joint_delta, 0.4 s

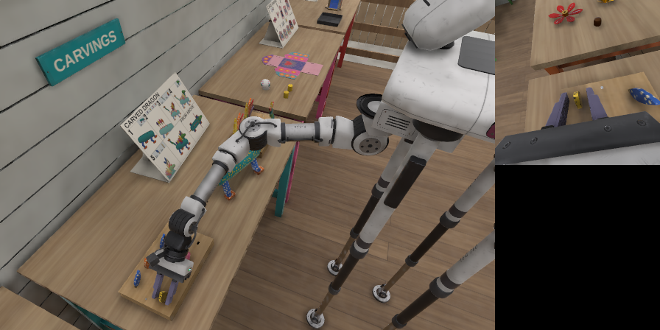R joints -19 86 -104 72 -82 32 -11, 571 655 69, -9 69 -72, 99 14 1, 34. Torso joints 672. Base. Camera 217 802 933, 34 -60 -72, -86 -51 2

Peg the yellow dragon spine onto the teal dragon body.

R500500500500500500500466
